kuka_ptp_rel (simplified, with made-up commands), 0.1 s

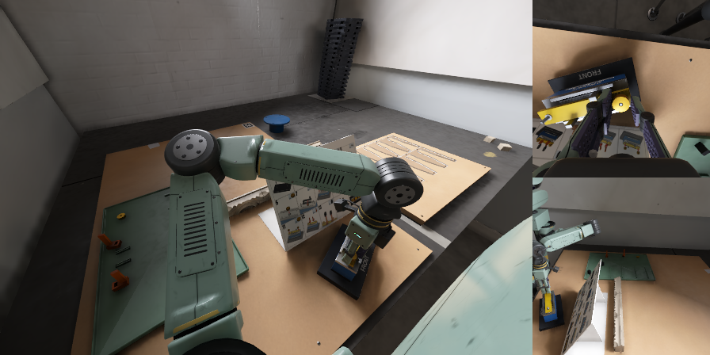R joints 9 110 81 124 69 86 -141, 329 -368 123, 1 0 -100, -12 99 0, 30. Torso joints 607. Base. Camera 230 -45 576, 67 -41 -62, -52 -86 0

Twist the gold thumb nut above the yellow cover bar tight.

PTP_REL {A1 -0.28, A2 1.04, A3 0.45, A4 0.13, A5 -0.53, A6 -1.15, A7 -6.31}
GRIP(13.3)
